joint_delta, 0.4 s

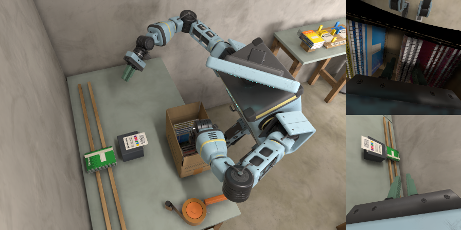R joints 146 71 -114 104 118 -29 -92, 609 -300 291, 67 59 -45, 53 4 84, 16. L joints 130 31 -107 129 90 -67 -83, 357 69 93, 0 -14 -99, 1 99 -14, 41. Torso joints 391. Base. Camera 708 652 1211, -22 -57 -79, -95 32 3

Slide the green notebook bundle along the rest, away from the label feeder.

R487378413368399513650500 L572521567497621449465501 B500500500
